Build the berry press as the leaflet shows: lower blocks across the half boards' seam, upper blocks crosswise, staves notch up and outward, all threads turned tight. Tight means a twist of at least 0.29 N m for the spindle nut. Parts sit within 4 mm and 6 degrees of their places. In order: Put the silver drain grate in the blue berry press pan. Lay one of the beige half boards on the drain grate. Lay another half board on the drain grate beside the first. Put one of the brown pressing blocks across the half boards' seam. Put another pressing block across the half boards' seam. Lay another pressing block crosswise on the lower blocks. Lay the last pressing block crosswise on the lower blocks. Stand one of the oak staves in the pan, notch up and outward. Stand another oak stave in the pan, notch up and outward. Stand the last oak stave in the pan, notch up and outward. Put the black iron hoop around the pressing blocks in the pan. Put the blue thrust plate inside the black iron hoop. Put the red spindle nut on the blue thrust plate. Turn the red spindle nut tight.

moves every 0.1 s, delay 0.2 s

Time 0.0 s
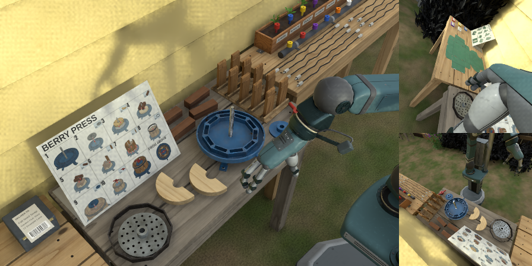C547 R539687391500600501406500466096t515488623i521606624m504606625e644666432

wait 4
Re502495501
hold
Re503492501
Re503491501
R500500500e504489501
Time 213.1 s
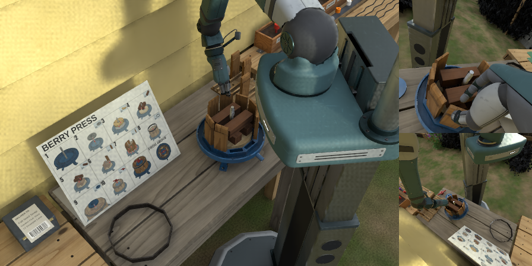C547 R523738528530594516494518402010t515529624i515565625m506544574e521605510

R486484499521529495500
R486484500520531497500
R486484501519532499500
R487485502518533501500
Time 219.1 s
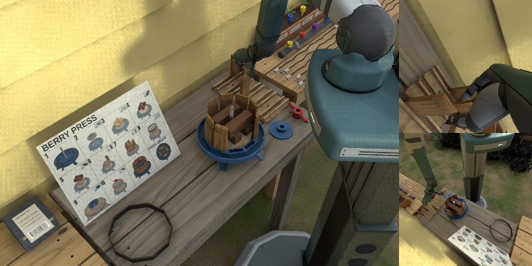C547 R543748568527592528429500570015t515526624i516567625m506544574e559613517

R501518500t500505500i500495500
R500516500t500504500i500495500
R500511499500500500500t500504500i500495500
Rt500504500i500495500
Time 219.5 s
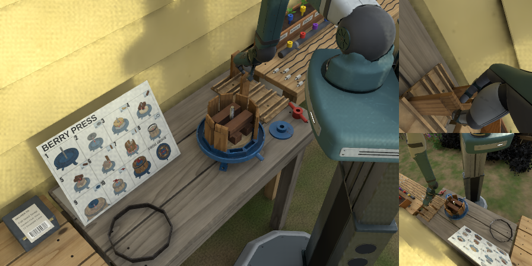C547 R544755568527592527429500570005t515533624i516561626m506544574e559619517

Rt500504500i501495500
Rt500504500i501495500
Rt500501500i500498500
Rt500504498i500495498m500500498
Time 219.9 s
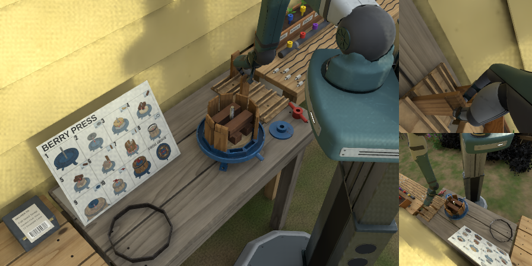C547 R544756568527592527429500570000t515536625i516557626m506544574e559620517

R500499500m500500497
R500492500t500506499i501495499m500500497
R500483500t500505499m500500497
R502475495499501500500i501496499m500500497
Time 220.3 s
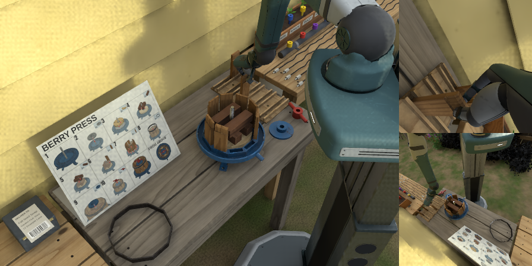C547 R544755568527592527429500570000t515536624i516556626m506544572e559619517

R505472487498502501500
R512474472497504501500
R519479457495505502500
R523484447494507502500t500504499m500500501
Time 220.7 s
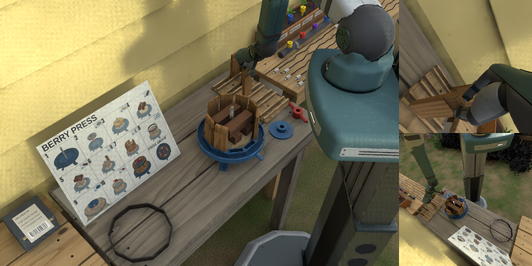C547 R546744562526593525431500572000t515536625i516556626m506544569e559607516

R525488442493507503500
R524491440493508503500
R522493440493508503500i500496499
R519495439493507503500t501504499
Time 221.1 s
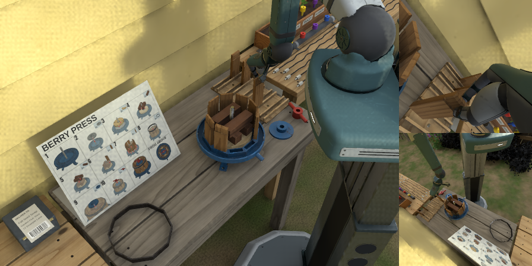C547 R556738535524596512440505580000t515536625i516556626m506544570e562598515

R515496438494507503500
R506496436495505505500
R497496438496503506500
R485497446498499507500
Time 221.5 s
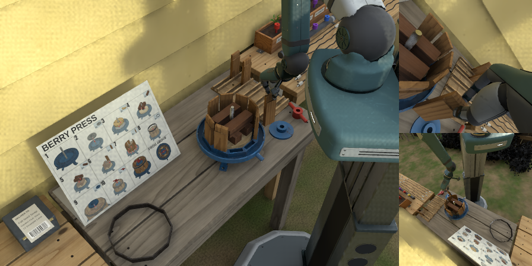C547 R561737512520598504446508584000t516536625i516556626m506544570e561598515

R476498456499496508500
R475499468500495507500
R478499478500495506500
R483499487500496505500
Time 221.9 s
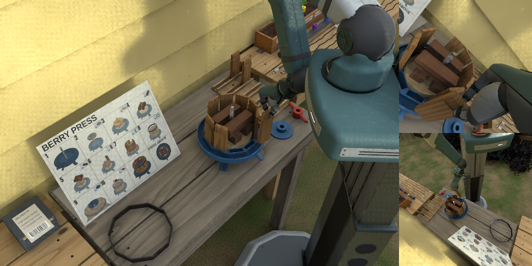C547 R553735493510599503442503582000t516536625i516556626m506544570e546606510

R488499492
R493500495500499502500
R497500498
hold
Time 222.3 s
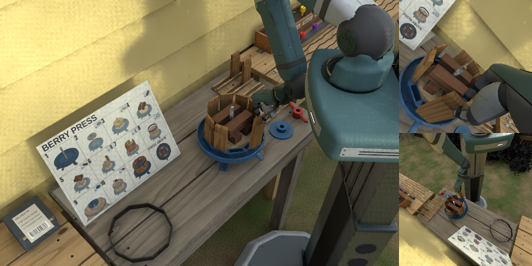C547 R547735489504600503439500579000t516536625i516556626m506544570e539608507

hold
R497501504502497499500t500506499i501494498
R493503508504493498500t501509498i502491497m500500498
R490504510505491497500t501509497m500500497
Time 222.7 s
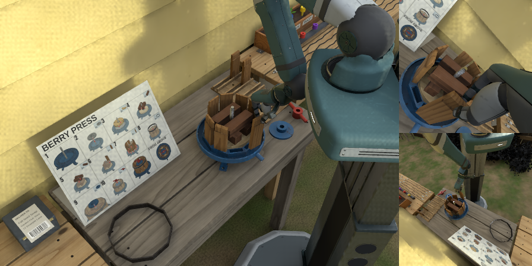C547 R547735490505600504438500578000t516536625i516556626m506544570e539608507

R490505510506491497500t501510497i502491497m500500497
R493506508504494498500i501490497m500500497
R497507503502497499500
R499505500m500500497
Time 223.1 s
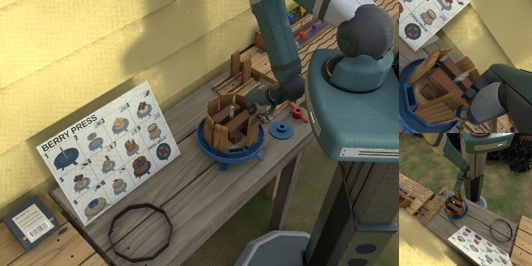C547 R543738494508599512429497571000t516537625i517556626m506544566e537609506

R500502500
hold
hold
R500499499499502501500
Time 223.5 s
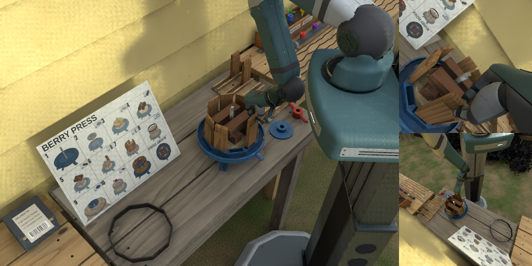C547 R543739494508599513429497570000t516537625i516556626m506544564e537610506

R500499498499503502500t501509497m500501499
hold
hold
hold
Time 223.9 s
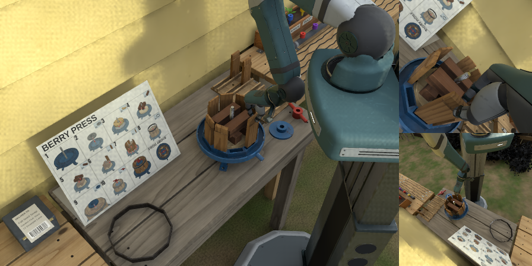C547 R543739494506599512431496572000t516536625i516556626m506545563e537611506

R499500500
hold
R499502500500500500500
R500504500
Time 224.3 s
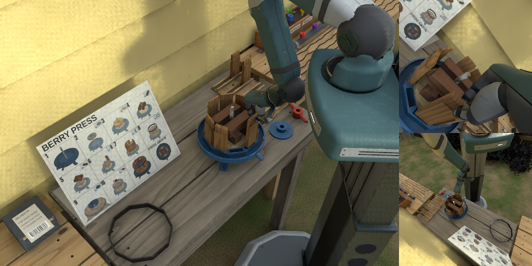C547 R543739494506599512431496572000t516536625i516556626m506545563e537611506

R500505500
R500505500
R499505500
R499504500
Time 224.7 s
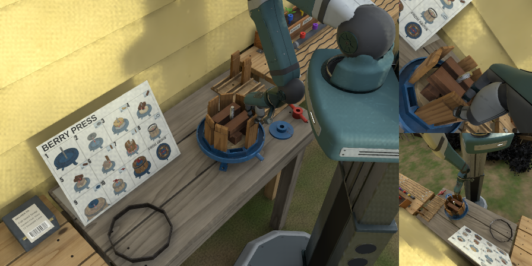C547 R543741494506599512431496572000t516536625i516556626m506545563e537613506

R500504499
R500504499
R500505499
R499505500
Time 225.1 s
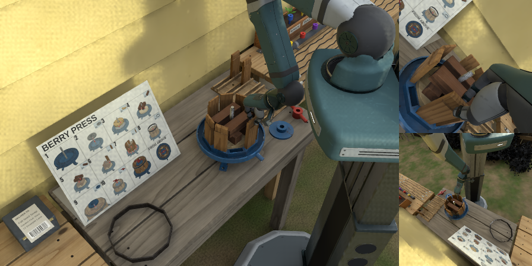C547 R543743493506599512430496572000t516536625i516556626m506545563e536615506

R499505500
R499504499500500500500
hold
hold
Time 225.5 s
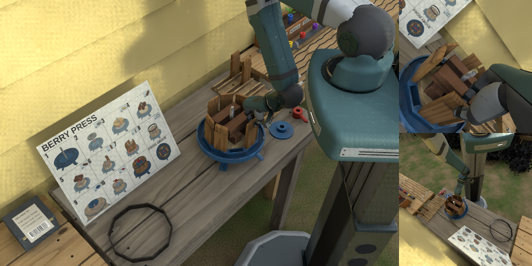C547 R542745493506599512430496572000t516536625i516556626m506545563e536617506

hold
R500500500t501505499i501495499
Rt499500500i500499500
Rt500498500i500502500
Rt500496500i499504500
Rt500490499i499511499m500500502
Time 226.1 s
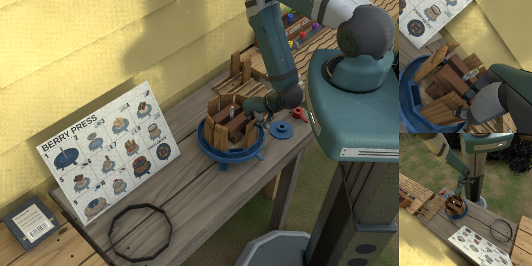C547 R542745493506599512430496572001t515535625i516556627m506545563e536617506

Rt500490500i499512499m500497504
Rt500494500i500508499m500500505
Rt500499500i500503500m500498505
Rm500500507
